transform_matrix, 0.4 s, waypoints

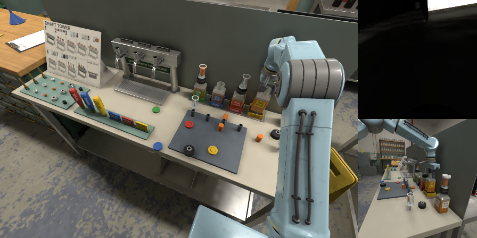R 701 121 975, 9 1 -100, 8 -100 0, 37. Base. Camera 11 216 1473, 59 26 -77, 41 -91 0
matrix: 0.992 0.082 0.091 0.701 0.081 -0.997 0.011 0.121 0.092 -0.004 -0.996 0.975; gripper: 0.037
base: 0.000 0.000 0.000

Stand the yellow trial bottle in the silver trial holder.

matrix: 0.989 0.112 0.101 0.699 0.112 -0.994 0.009 0.120 0.101 0.002 -0.995 0.974; gripper: 0.025
base: 0.000 -0.001 0.000
